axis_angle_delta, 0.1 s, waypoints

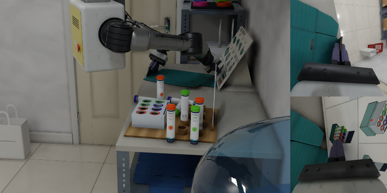R 700 159 918, 72 25 -64, 69 -22 69, 0. L 386 356 903, -64 -22 -74, -62 71 33, 3. Base. Camera -374 -1730 1528, 31 89 -34, 94 -33 0

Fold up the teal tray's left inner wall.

right position: 0.9 -1.0 -0.7; rotation: -0.23 0.02 -0.97 0.9; gripper: 0.5
left position: -0.6 0.0 -0.3; rotation: -0.23 0.97 -0.02 1.9; gripper: 0.0
base: 0.0 0.0 0.0
